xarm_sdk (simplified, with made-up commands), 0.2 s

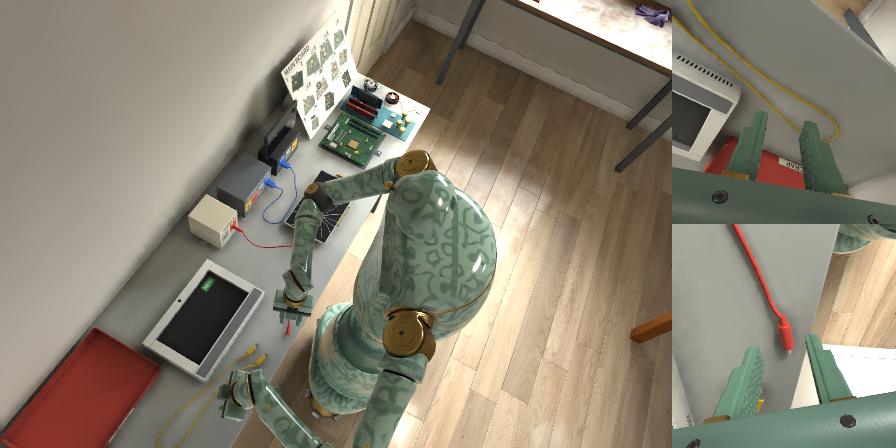R 327 112 57, 0 21 -98, -100 1 0, 38. L 457 383 141, 34 0 -94, 0 100 0, 29. Base. Camera 350 618 1525, -7 -51 -86, -98 -12 15
right.set_servo_cartesian([327.4, 112.3, 57.4, 179.9, 12.2, -90.5])
right.set_gripper_position(291)
left.set_servo_cartesian([456.6, 382.5, 141.0, 179.9, 19.7, -179.9])
left.set_gripper_position(227)
base.move(0.0, 0.0, 0.0)

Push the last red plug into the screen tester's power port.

right.set_servo_cartesian([326.6, 114.7, 50.5, 179.9, 12.2, -91.7])
right.set_gripper_position(244)
left.set_servo_cartesian([456.6, 382.6, 140.9, 179.8, 19.7, -179.9])
base.move(0.2, 0.0, 0.0)
